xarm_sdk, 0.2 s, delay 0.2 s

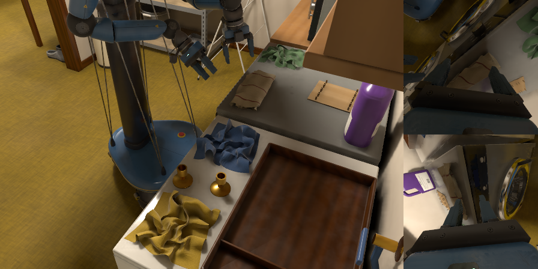R 372 -89 906, 75 -1 -66, -66 0 -75, 40. L 450 21 944, 23 0 -97, 75 63 18, 90. Base. Camera 863 -1118 1610, -34 66 -67, 89 46 0
right.set_servo_cartesian([371.7, -89.4, 906.0, -131.0, 0.0, -90.5])
right.set_gripper_position(359)
left.set_servo_cartesian([449.8, 21.3, 944.1, 169.7, 8.1, 128.6])
left.set_gripper_position(813)
base.move(0.0, 0.0, 0.0)

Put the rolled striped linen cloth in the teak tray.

right.set_servo_cartesian([382.1, -84.0, 900.7, -124.6, 0.1, -90.5])
left.set_servo_cartesian([501.4, 10.3, 945.8, 173.0, 10.0, 144.6])
base.move(0.2, 0.0, 0.0)
